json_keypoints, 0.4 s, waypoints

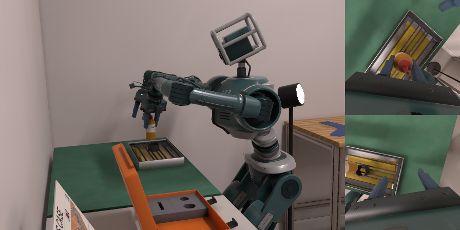R 430 -363 162, 37 17 -91, 43 -90 0, 80. L 409 -158 160, 15 -30 -94, -91 -42 0, 42. Base. Camera 729 1754 569, -21 -96 -19, -97 22 -4
{"right": {"points": [385.2, -384.3, 272.0, 408.1, -318.3, 162.4, 451.0, -408.6, 162.6]}, "left": {"points": [391.1, -121.2, 272.8, 380.4, -170.9, 159.7, 436.9, -144.6, 160.0]}, "base": [0.0, 0.0, 0.000]}

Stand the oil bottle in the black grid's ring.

{"right": {"points": [385.3, -384.2, 272.3, 408.3, -318.2, 162.7, 451.2, -408.4, 162.9]}, "left": {"points": [380.4, -130.7, 258.6, 373.9, -178.7, 145.7, 421.8, -156.4, 145.8]}, "base": [-0.1, 0.1, 0.000]}
